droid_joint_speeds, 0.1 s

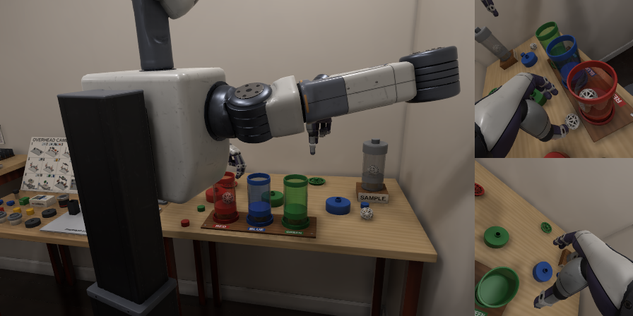R joints 114 65 -117 126 63 -54 57, 506 -221 1094, 4 1 -100, 96 26 4, 96, tips 15 -12 123, 24 106 124, 7 107 125, -10 41 66, -22 40 60. L joints 91 44 -112 103 118 -40 -35, 459 84 967, -20 -4 -98, -19 98 0, 59, tips 15 -10 124, 24 -83 126, 6 -83 125, -10 -40 66, -22 -39 59. Torso joints 777. Base. Camera -520 -517 1391, 83 47 -30, 48 -87 -5

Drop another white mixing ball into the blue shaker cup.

[0.06, 0.01, 0.02, 0.00, 0.08, -0.03, -0.04, 0.00, 0.000, 0.000, 0.000, 0.000, 0.000, 0.000, 0.000, 0.000, 0.000, 0.000, 0.000, 0.000, 0.000, 0.000, 0.000, -0.27, -0.13, -0.14, -0.30, 0.19, 0.23, -0.11, 0.39, 0.000, 0.000, 0.000, 0.000, 0.000, 0.000, 0.000, 0.000, 0.000, 0.000, 0.000, 0.000, 0.000, 0.000, 0.000, -0.025, 0.000, 0.000, 0.00]
